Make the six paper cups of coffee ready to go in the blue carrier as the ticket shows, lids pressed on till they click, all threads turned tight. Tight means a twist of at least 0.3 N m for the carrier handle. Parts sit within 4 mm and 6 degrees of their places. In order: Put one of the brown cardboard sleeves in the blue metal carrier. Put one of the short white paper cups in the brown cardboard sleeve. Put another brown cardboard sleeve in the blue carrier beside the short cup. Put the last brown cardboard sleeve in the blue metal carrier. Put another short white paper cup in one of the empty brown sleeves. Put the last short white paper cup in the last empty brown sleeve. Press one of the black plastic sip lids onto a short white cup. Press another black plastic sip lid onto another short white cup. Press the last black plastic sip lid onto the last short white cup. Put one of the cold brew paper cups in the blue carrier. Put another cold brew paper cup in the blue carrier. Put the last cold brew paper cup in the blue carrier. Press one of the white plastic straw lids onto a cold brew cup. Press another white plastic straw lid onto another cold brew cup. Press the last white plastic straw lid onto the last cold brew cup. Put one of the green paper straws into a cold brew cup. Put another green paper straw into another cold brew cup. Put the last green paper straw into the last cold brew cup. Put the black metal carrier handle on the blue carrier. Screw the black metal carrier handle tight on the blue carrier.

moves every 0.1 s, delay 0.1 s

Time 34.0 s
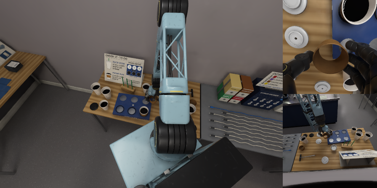C558 R523755393498600501404498528071t500454676i530542678m500548678r470542678e527570390

R447484481499514501500e457484488
R448485482500514501500e456485486
R451487482500514500500e458488486
R455492484500514500500e462493488
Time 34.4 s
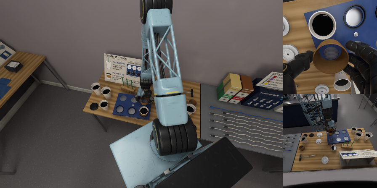C558 R502748386498600501411498546071t500454676i530542678m500548678r470542678e509563386

R460499485500514501500e466500491
R466509487499514501500e472509497
R471515489500514500500e478516502
R476523492500514500500e485525509
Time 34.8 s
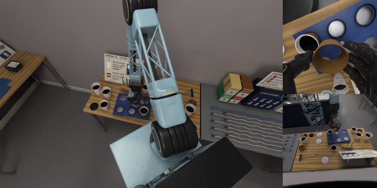C558 R484748379498600502424498565071t500454676i530542678m500548678r470542678e493565383

R481529494500514501500
R487535496500513501500
R493537497500512500500
R497531499500509500500
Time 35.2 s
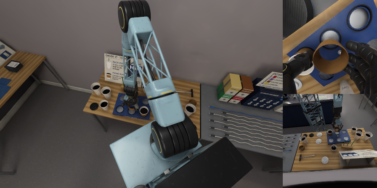C558 R477761377499600502438498579071t500454676i530542678m500548678r470542678e489579389

R499522500501506501500
R500511500
hold
hold
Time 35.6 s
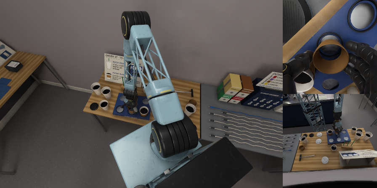C558 R476769377499600502444497583071t500454676i530542678m500548678r470542678e491586392

hold
R498505498
R496511496
R495514496
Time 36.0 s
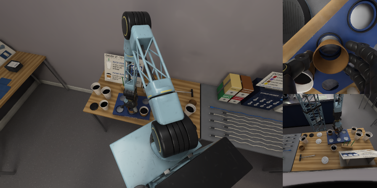C558 R475770376498600503444497583071t500454676i530542678m500548678r470542678e491588392

R497512498m500496500
R500507499t500501500m500499500
R501504500t500499500m500501500
Ri500501500r500501500
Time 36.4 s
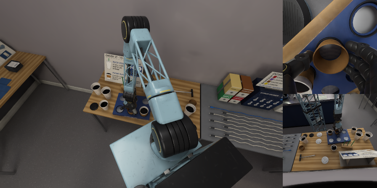C558 R475774375498600503444497583072t500453676i530542678m500549678r470542678e491592393

Rt500499500i500502500m500501500r500502500
Rt500498500m500501500
Rt500496500i500504500m500503500r500504500
Rt500493500i500509500m500506500r500509500
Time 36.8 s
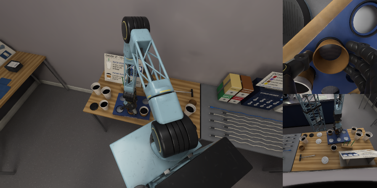C558 R475774376498600503444497583075t500452676i530544678m500550678r470544678e491592394

Rt500491500i500511500m500508500r500511500
Rt500493500m500505500
Rm500502500
R500497500m500499500
